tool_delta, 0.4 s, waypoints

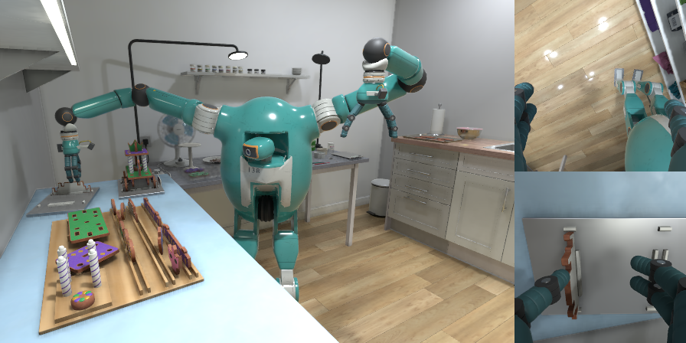R -725 318 1169, 2 100 -1, 33 -2 -94, 61, tips 0 -40 146, 12 38 147, -12 39 147. L 341 115 924, 0 100 0, -100 0 3, 126, tips 0 75 145, 12 -74 147, -12 -74 147. Base. Camera 414, 0 25 97, 100 0 0

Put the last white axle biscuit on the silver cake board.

R590616491501508485546t500477499i500523499m500523499 L500500500 B500500500
